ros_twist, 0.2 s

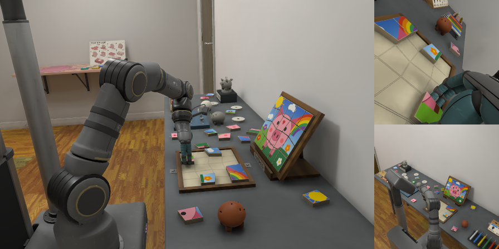R 310 263 21, 1 0 -100, -13 -99 0, 33, tips 14 15 104, 20 62 105, 6 60 105. Base. Camera 262 -549 420, 6 94 -33, 100 -8 -5

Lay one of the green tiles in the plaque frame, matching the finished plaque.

twist: {linear: {x: 0.001, y: 0.000, z: -0.002}, angular: {x: 0.00, y: 0.00, z: 0.00}}
gripper: {position: 0.019}
thumb: {thumb_x: -0.002, thumb_y: -0.040, thumb_z: 0.007}
index: {index_x: 0.000, index_y: 0.019, index_z: 0.003}
middle: {middle_x: 0.001, middle_y: 0.019, middle_z: 0.004}
cmd_vel: {linear: {x: 0.000, y: 0.000}, angular: {z: 0.00}}
